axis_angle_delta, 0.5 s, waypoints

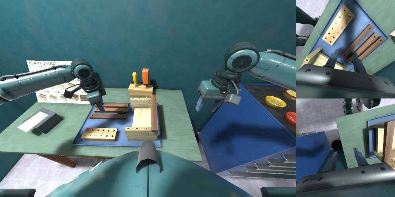R 368 -236 246, 0 1 -100, 2 100 1, 50. L 437 236 173, 0 -1 -100, 91 42 -1, 44. Base. Head 0 45. Camera 110 0 560, 71 0 -71, 0 -100 0

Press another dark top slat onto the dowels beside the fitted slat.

right position: 0.0 0.0 0.0
left position: 5.1 10.9 -12.1; rotation: -0.01 -0.01 -1.00 26.6; gripper: 4.5
base: 0.0 0.0 0.0
